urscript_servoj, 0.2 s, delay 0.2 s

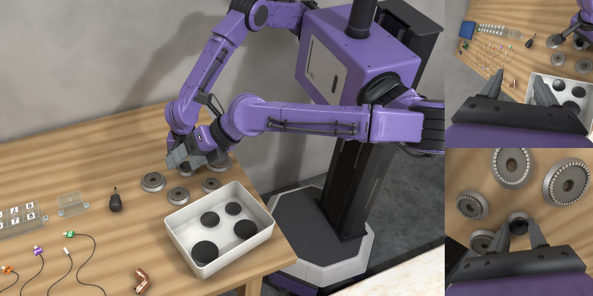R joints 121 -20 18 69 9 -60 162, 558 -4 30, 0 0 -100, 90 -43 0, 39. L joints 147 48 39 105 96 45 -46, 611 210 278, 63 -28 -73, -78 -26 -57, 64. Torso joints 693. Camera 739 834 958, -24 -66 -71, -94 33 0
servoj([2.1196, -0.3413, 0.3138, 1.1963, 0.1529, -1.0501, 2.8288]) # right
rq_move(150) # right
servoj([2.5686, 0.8443, 0.6875, 1.8336, 1.6716, 0.7923, -0.8096]) # left
rq_move(82) # left
set_torso([0.693])

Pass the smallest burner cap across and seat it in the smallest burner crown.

servoj([2.1017, -0.3457, 0.3066, 1.1851, 0.1505, -1.0428, 2.8257]) # right
rq_move(177) # right
servoj([2.5658, 0.8433, 0.6885, 1.8306, 1.6733, 0.7921, -0.8115]) # left
